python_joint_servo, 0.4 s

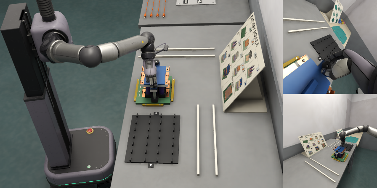R joints 117 49 56 96 -100 -102 135, 502 -289 119, 1 0 -100, -7 -100 0, 21, tips 14 22 104, 20 55 105, 4 56 105, -9 36 47. Torso joints 757. Base. Camera 451 -1626 1263, -1 74 -67, 99 -8 -9
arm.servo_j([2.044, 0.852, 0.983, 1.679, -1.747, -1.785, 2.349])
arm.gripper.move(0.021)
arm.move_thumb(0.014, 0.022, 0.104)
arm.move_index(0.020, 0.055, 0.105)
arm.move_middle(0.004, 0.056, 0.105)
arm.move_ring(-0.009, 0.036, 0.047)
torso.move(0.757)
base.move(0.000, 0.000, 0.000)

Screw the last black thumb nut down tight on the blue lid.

arm.servo_j([2.112, 0.958, 0.940, 1.832, -1.884, -1.647, 2.084])
arm.gripper.move(0.030)
arm.move_thumb(0.014, 0.016, 0.104)
arm.move_index(0.020, 0.060, 0.105)
arm.move_middle(0.004, 0.061, 0.105)
